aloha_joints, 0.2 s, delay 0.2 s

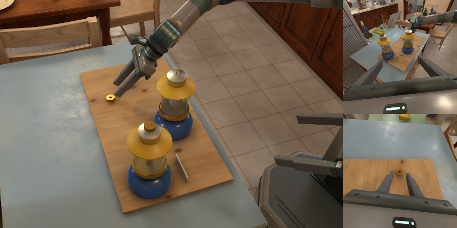R joints 66 57 -72 86 -135 63 57, 780 -509 68, 58 -22 -78, -35 -94 0, 46. L joints 51 31 -24 119 -102 81 1, 612 69 302, 35 -79 -51, -89 -44 7, 128. Torso joints 716. Camera 1146 358 929, -39 -57 -73, -85 52 5
[0.895, 0.543, -0.411, 2.082, -1.772, 1.416, 0.014, 1.00, 1.156, 0.989, -1.249, 1.509, -2.349, 1.106, 0.997, 0.36, 0.716]

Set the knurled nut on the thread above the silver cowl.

[0.895, 0.543, -0.411, 2.082, -1.772, 1.416, 0.014, 1.00, 1.150, 0.981, -1.251, 1.488, -2.356, 1.093, 0.993, 0.36, 0.716]
